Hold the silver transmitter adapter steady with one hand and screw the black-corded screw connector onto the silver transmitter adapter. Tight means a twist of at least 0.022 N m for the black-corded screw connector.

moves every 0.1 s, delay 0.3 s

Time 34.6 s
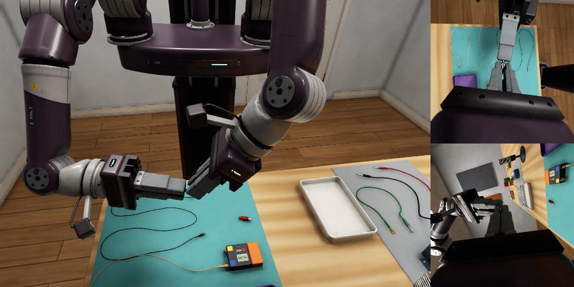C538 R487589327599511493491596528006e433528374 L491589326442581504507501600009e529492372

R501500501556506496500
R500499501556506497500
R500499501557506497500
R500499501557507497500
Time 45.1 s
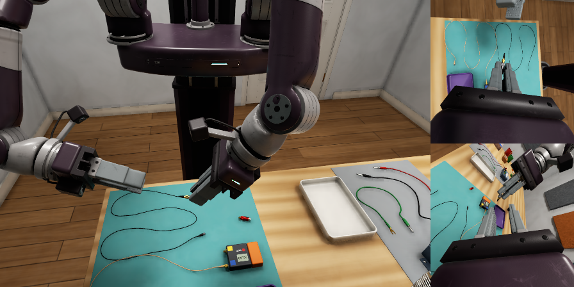C538 R468586328593535494528416454030e423511372 L492598329443582504507500600009e529496370

R486495502498499506500 L515527542500498496500
R493496501499499503500 L515525542500499497500
L515525542500499497500
L514526542500499497500
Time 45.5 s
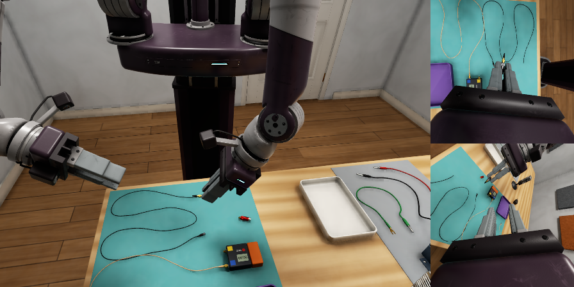C538 R458584329586551493544420461030e420502376 L498614345447585502504500600009e531501371

L513527540500499497500
L511528533
R500499501 L508526525
L505522515
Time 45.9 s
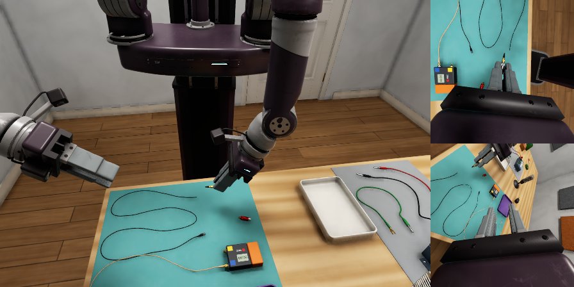C538 R457583329585552494546420461030e420501376 L504625363451587501502500600009e534508374

L503516507
L501511503
L500506501
L500503500
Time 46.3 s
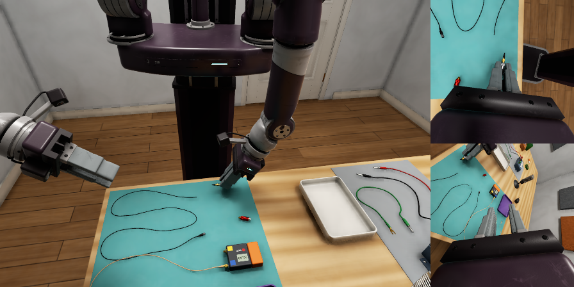C538 R457583329585552494546420461030e420501376 L507636371452587501502500600009e535517375

hold
L500500500
hold
L500500500500500500517
